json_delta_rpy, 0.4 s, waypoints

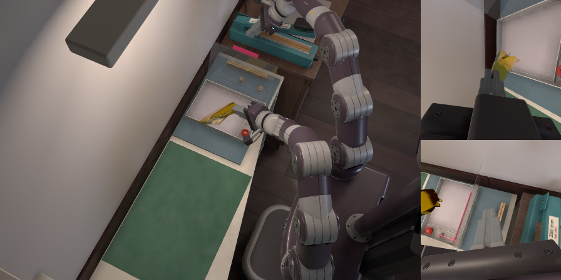R 518 -496 257, 54 25 -80, 42 -91 0, 0. L 450 -223 186, 81 -28 -51, -48 19 -86, 2. Base. Camera 249 422 1419, 18 -37 -91, -91 -42 0

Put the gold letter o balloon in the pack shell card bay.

{"right": {"position": {"x": 3.0, "y": 5.6, "z": -38.2}, "rotation": {"roll": 1.2, "pitch": -1.9, "yaw": -0.6}}, "left": {"position": {"x": 28.0, "y": -74.9, "z": -12.5}, "rotation": {"roll": 0.0, "pitch": 0.3, "yaw": 13.5}, "grip": 0.00}, "base": {"forward": 0.1, "left": 0.2, "turn_left": 0.0}}
